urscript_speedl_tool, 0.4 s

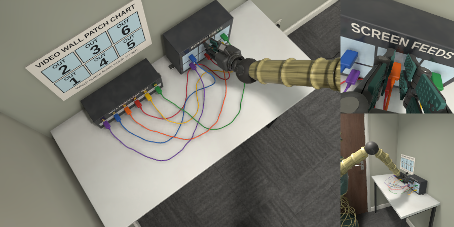R 82 1046 629, -50 48 72, 82 0 57, 19. Base. Camera 1185, -7 94 32, 100 8 0

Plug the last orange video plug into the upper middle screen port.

speedl(in_tool([0.001, 0.000, 0.001, 0.00, -0.01, -0.01]), a=5)
rq_move(184)
set_base([0.000, 0.000, 0.000])
